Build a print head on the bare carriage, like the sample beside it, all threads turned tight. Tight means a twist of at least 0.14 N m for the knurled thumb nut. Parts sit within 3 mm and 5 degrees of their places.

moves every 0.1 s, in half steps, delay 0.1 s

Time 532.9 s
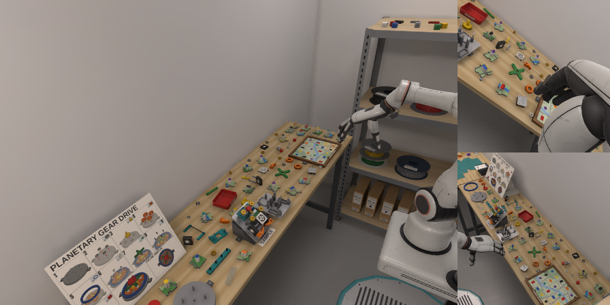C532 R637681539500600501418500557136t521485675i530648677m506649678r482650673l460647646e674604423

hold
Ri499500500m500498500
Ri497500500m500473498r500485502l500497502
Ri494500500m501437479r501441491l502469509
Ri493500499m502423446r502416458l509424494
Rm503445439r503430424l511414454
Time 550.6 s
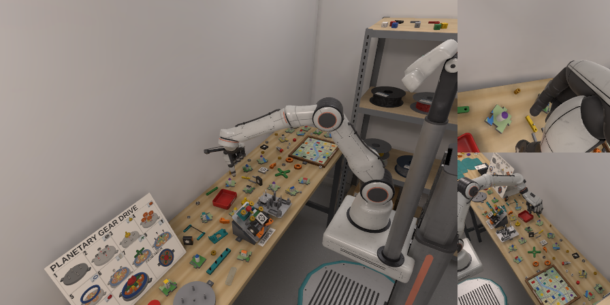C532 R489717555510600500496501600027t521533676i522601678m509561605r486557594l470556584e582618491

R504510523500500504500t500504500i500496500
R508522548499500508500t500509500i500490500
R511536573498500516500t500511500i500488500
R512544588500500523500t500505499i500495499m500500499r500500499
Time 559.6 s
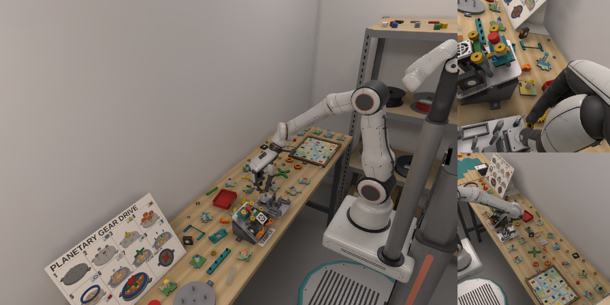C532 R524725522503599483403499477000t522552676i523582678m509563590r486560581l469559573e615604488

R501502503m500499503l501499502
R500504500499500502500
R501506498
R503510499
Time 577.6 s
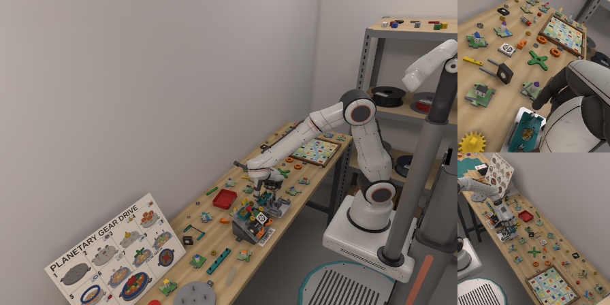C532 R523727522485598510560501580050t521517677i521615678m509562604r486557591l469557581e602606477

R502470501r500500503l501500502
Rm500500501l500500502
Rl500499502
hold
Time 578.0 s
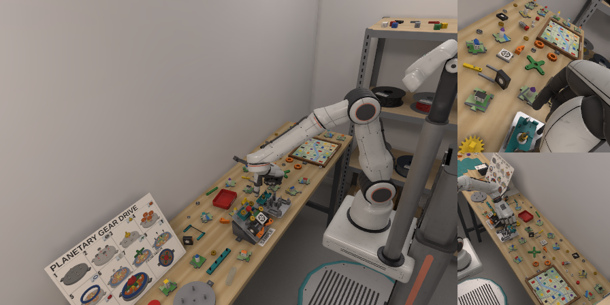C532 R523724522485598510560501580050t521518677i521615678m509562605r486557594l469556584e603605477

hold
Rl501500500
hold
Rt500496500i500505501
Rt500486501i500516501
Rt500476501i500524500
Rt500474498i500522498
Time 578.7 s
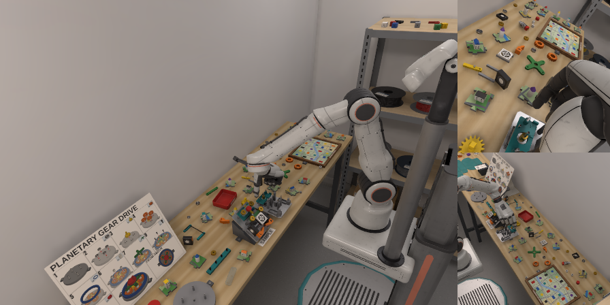C532 R523724522485598510560501580064t521509678i521626679m509562606r486557594l470556584e603605477

Rt500481497i500517497
hold
hold
hold
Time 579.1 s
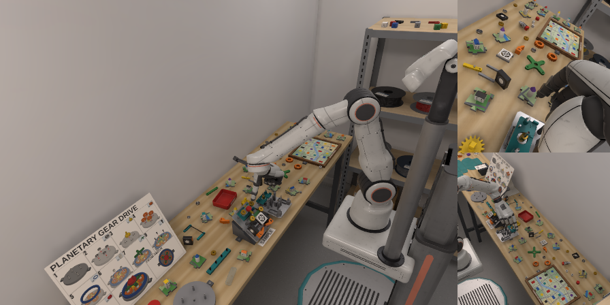C532 R523724522485598510560501580099t521485675i521648676m509562606r486557594l470556584e603605477

R501498509t500507501i500497501
R497496518t500513501i500492502
R492498527t500515501i500489502
R490498533t500513500i500489501
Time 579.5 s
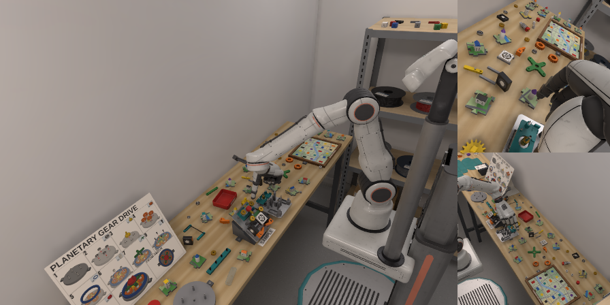C532 R522723525485598510560501580083t521497677i521640678m509562606r486557594l470556584e602606478

R491500535t500512500i500489500
R491500535500500500500t500513500i500490500
R489500534t500514500i500490499
R489498534t500512499i500490499
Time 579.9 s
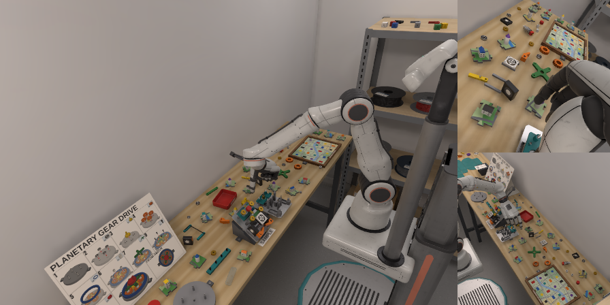C532 R519724533486599509560501580060t521513677i521626678m509562606r486557594l470556584e599607480

R489500534t500510496i500489500
R490502533t500508490i500487494
R489500534t501509483i500487489
R489500534t500506487i501488482
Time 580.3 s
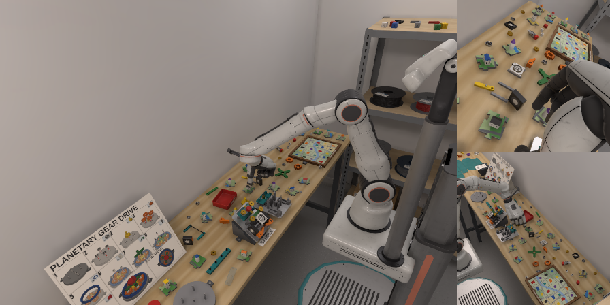C532 R517724541486599509560501580037t522527666i521609672m509562606r486557594l470556584e596609483

R489502534500498500500t501504491i502489485
R490502533500496500500t501507494i502490491
R490502533501494503500t502512496i502490497
R490504533501494503500t501510497
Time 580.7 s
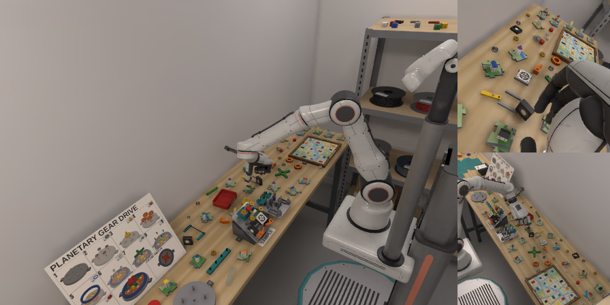C532 R514725548486599509558501582021t523536656i524595657m509562606r486557594l470556584e593610486

R489504534502494501500i501494499
R487506534502494501500i500494500
R490508533500494500500
R490508533499494502500t500501500
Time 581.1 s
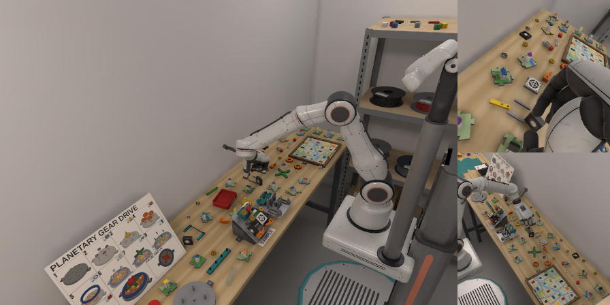C532 R510727555485599508554501584012t524542654i525588657m509562605r486557594l470556584e590612489

R491512531501494503500t500503500
R493514529502494501500t500503500
R494516528500496500500t501500500i500499499
R495518526499496502500t501502499i501496498m500500498r500501498l500500499
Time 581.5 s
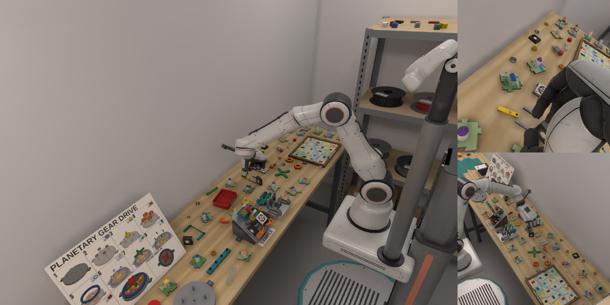C532 R508730562485599507550502586009t524544655i525587657m509562605r486557594l470556584e587615492

R497518520t501500500i500499499m500499500r500501500l500500501
R498518516502500501500t500503499i500498499m500500499r500500499l500500499
R498516516t499501501i499502501m500500501r500500501l500500501
R499518515
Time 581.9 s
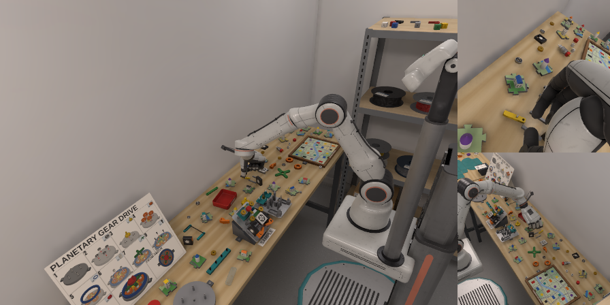C532 R507735566485599507550502587006t525546654i525586656m509562604r486557593l470556584e585617495

R500516511
R501514509
R501512509
R502512507
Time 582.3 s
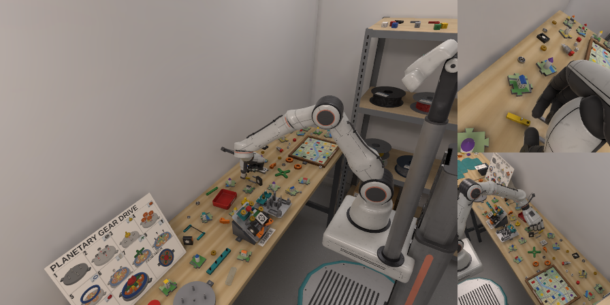C532 R507739569485599507550501587007t524546655i525587657m509562605r486557594l469556585e583619496

hold
hold
hold
hold
hold
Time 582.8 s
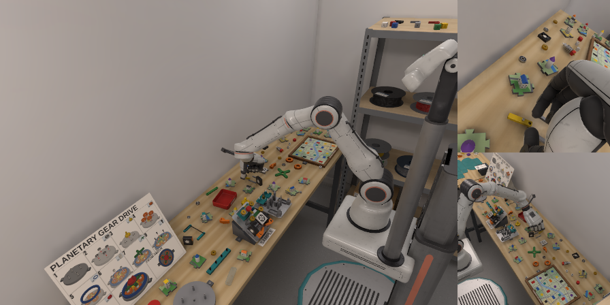C532 R506739569484599507550501587007t524546655i525587657m509562605r486557594l469556585e582619497

R501500498
hold
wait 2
R493504519
R484514537
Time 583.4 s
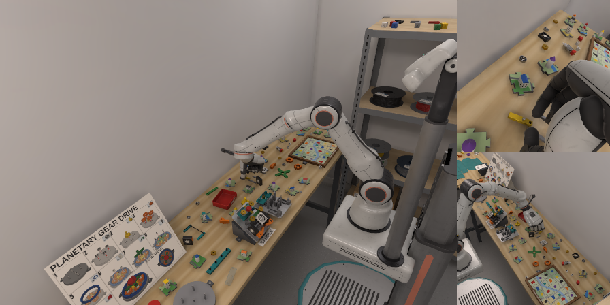C532 R506740569484599507550501587007t524546655i525587657m509562605r486557594l469556585e581620497

R483530539500498500500
R486538531
R492536516501498503500
R499528504
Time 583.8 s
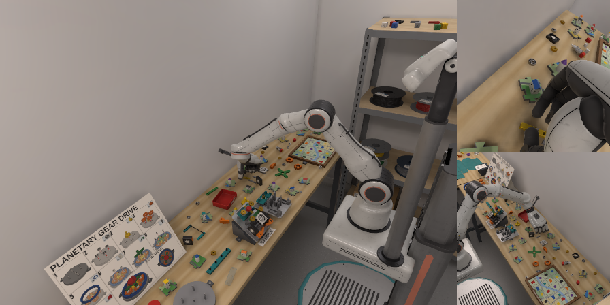C532 R502747577485599507549501587007t524546655i525587657m509562605r486557594l469556585e576626502

R503512499
R503502499
R503498499500500500500
hold
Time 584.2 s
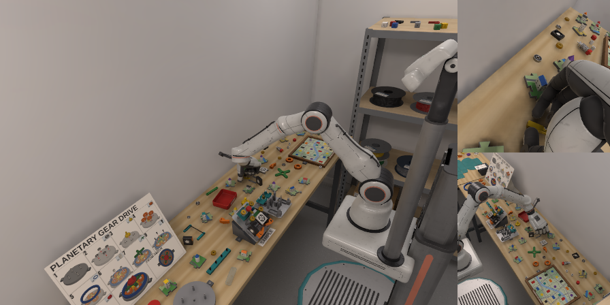C532 R502750577484598507548502588007t524546655i525587657m509562605r486557594l469556585e575627502

hold
Rt500503500i500497500
Rt501505500i501495500
Ri501495500
Rt500504500i501494500
Rt500503500i501495500
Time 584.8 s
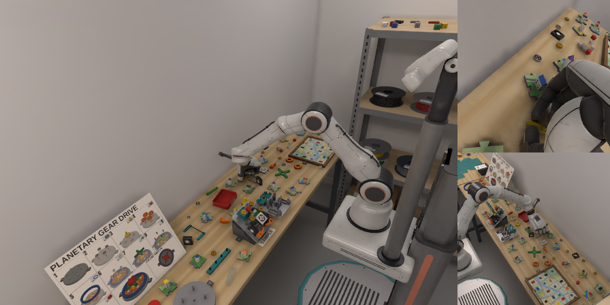C532 R502750577484598507548502588000t525550655i526583657m509562605r486557594l469556585e575627502

Ri500495500
Rt500504500i500494500
Rt500500499i500498499
Rt500502497i500497497m500500498r500500498l501500498
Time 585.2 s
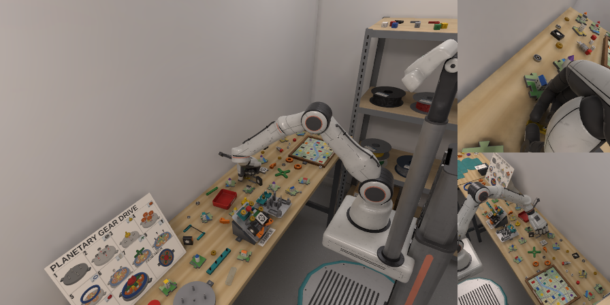C532 R502750577484598507548502588000t524553656i526578658m509562605r486557594l469556585e575626502

Rt500503498i501497497m500500495r500500496l501501496
Rt501505498i501496498r500500496
Ri501495498m500500495r500500496l501501496
R502498501t501506498m500500496r500500496l501501497
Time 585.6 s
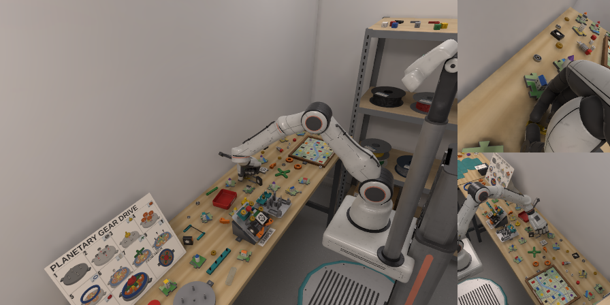C532 R502750577484598507548502588000t525552654i526578657m509562600r486557590l470557581e575627502

R502492501m500500496r500500496l500501497
R502486501m500500496r500501496l500501497
R502478501m500500496r499501496l500501497
R501472498m500500496r499501496l500501497
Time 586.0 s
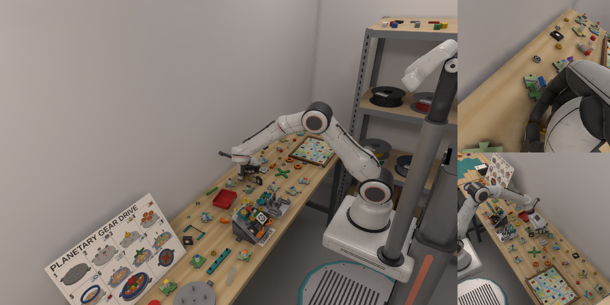C532 R502748577484598507548502587000t525552655i526578657m509562595r486558585l470558577e576626502

R501470498m500501496r499501496l500501497
R502474501
R502484501i501494497m500502498r500502498l500501498
hold
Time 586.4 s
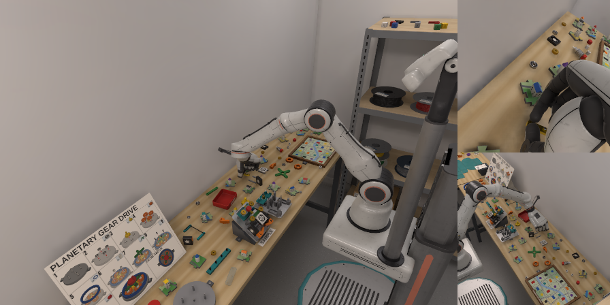C532 R502742577484598507548502587000t525552655i526578657m509563590r486559581l469559573e578624501

hold
Rt500506497m500500499r500502499
R503496499500498500500
R505482493500486500500
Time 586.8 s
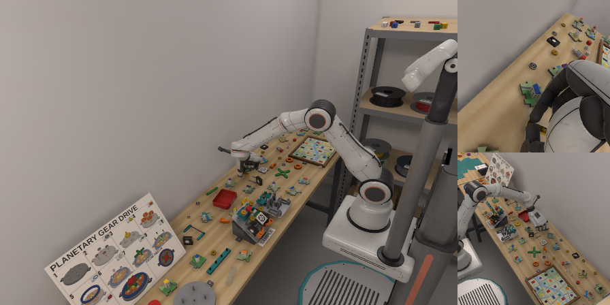C532 R502742577484598507548502588000t524552655i526578657m509564589r486561580l469560572e578624501

R509464486500470500500
R517450472499454502500
R520446458499442502500
R523448449499438502500
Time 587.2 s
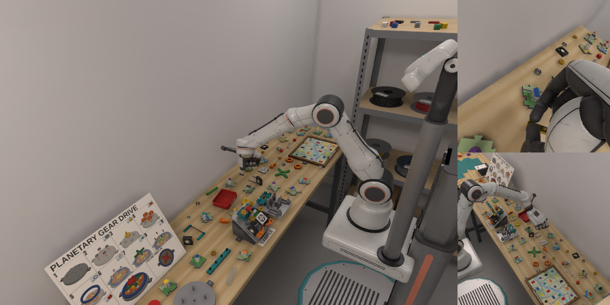C532 R504734572483598502523502597000t524552655i526578657m509564589r486561579l469560572e591613495

R526454448500438500500
R525462450498440499500
R524470453497444501500
R521478461497454501500
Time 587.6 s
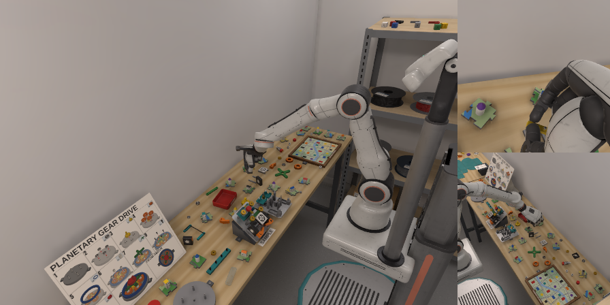C532 R509725560484599495477501597000t524552655i526578657m509564589r486561579l469560572e608605488

R518484470497464501500
R514490475496468500500
R513490477496470500500
R514492480497472501500
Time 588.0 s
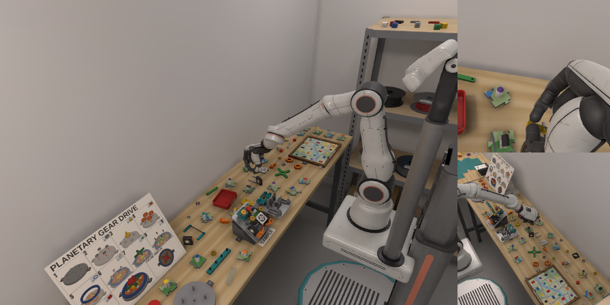C532 R512722554486598490450502587000t524552655i526578657m509564589r486561579l469560572e615603485

R511494481497474501500
R511496481497476501500
R511494483497476501500
R511494481497474501500
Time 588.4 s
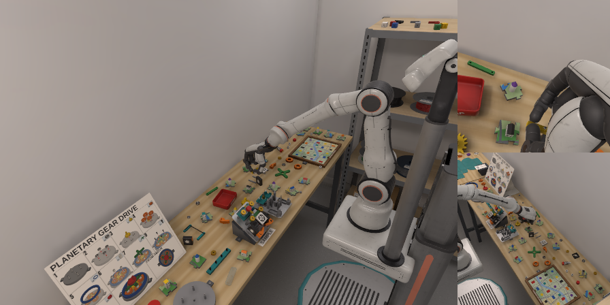C532 R515721549488598487434502575000t524552655i526578657m509564589r486561579l469560572e618602483

R510496478497472501500
R512496479498470499500
R512496479498468499500
R513496477497466501500
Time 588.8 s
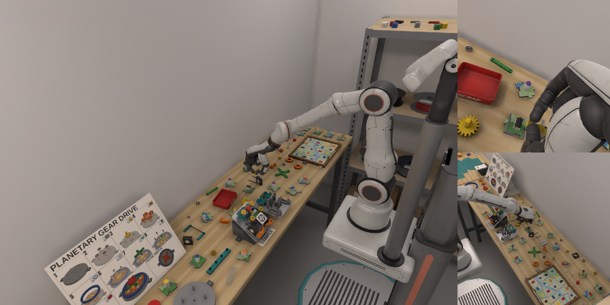C532 R518720545491598485419502559000t524552655i526578657m509564589r486561579l469560572e620602483

R516498474497460501500
R518498468497452501500
R522500465497446501500
R523504462497440501500
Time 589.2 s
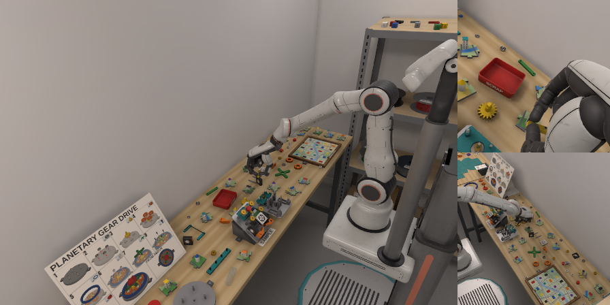C532 R521720539496598483405502530000t524552655i526578657m509564589r486561579l469560572e620602484

R521506461497438501500
R518508462496436499500
R520510463496436499500
R518514464496436499500
